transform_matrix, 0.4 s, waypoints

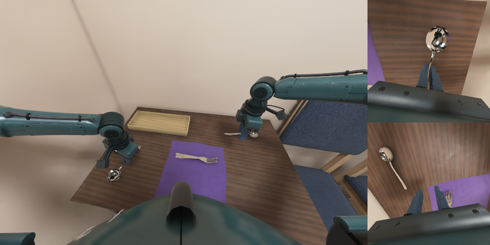R 451 -250 936, 0 0 -100, -98 20 0, 30. L 376 228 873, 5 13 -99, 40 90 14, 6. Base. Camera 112 -1 1328, 73 -1 -69, -1 -100 0
right matrix: -0.204 -0.979 -0.004 0.451 -0.979 0.204 0.003 -0.250 -0.003 0.004 -1.000 0.936; gripper: 0.030
left matrix: -0.913 0.404 0.045 0.376 0.407 0.904 0.129 0.228 0.011 0.137 -0.991 0.873; gripper: 0.006
base: 0.000 0.000 0.000

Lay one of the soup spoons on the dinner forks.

right matrix: -0.204 -0.979 -0.003 0.451 -0.979 0.204 0.004 -0.250 -0.003 0.004 -1.000 0.937
left matrix: -0.653 0.751 0.096 0.379 0.757 0.647 0.091 0.134 0.006 0.133 -0.991 0.870; gripper: 0.000
